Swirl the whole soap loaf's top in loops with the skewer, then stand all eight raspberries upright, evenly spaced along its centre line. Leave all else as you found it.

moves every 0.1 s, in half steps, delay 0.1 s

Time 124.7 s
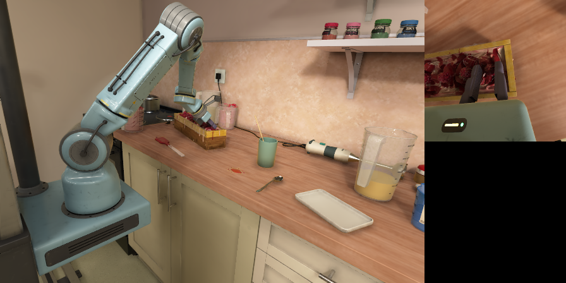C519 R506568507564568536549500413025e476480427

R500464494500500500516e485480478
R485444487
R471430479
R455426475
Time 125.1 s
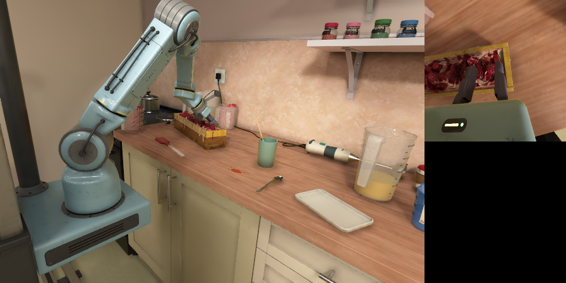C519 R505561505564568536549500413039e472475423

R448432474
R457450479e436466469
R471468487500500500500
R490484493
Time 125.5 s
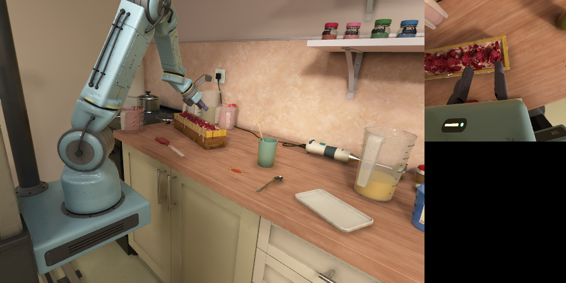C519 R495546500564568536550500413041e455465415

hold
hold
hold
hold
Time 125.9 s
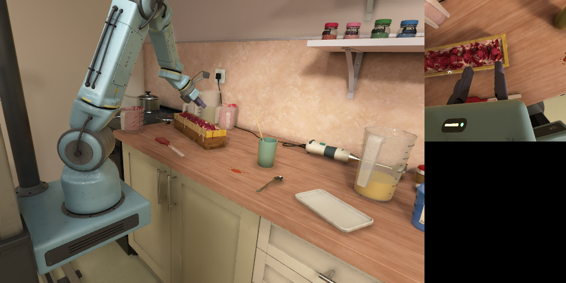C519 R493544499564568536550500413041e452464414

hold
hold
hold
hold
